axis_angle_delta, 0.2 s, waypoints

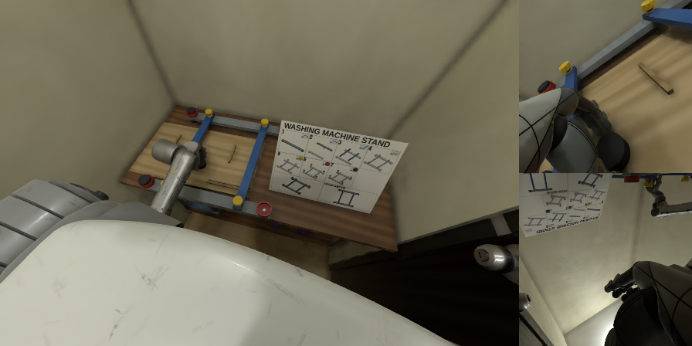R 79 -290 192, 44 -35 82, 51 85 9, 104, tips 9 -10 133, 25 112 135, 7 113 135, -11 113 131. L 460 462 34, 0 0 -100, -97 -23 0, 58, tips 13 -14 134, 26 -88 135, 7 -88 135, -11 -44 71. Base. Camera 114 27 718, 49 20 -85, 38 -93 0

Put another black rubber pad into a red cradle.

right thumb: 0.0 0.0 0.0; index: 0.0 0.0 0.0; middle: 0.0 0.0 0.0; ring: 0.0 0.0 0.0
left position: -0.1 0.0 -0.2; rotation: 0.72 -0.69 0.04 0.1; gripper: 5.8; thumb: 0.0 0.0 0.0; index: 0.0 0.0 0.0; middle: 0.0 -0.1 0.0; ring: 0.0 0.0 0.0
base: 0.0 0.0 0.0
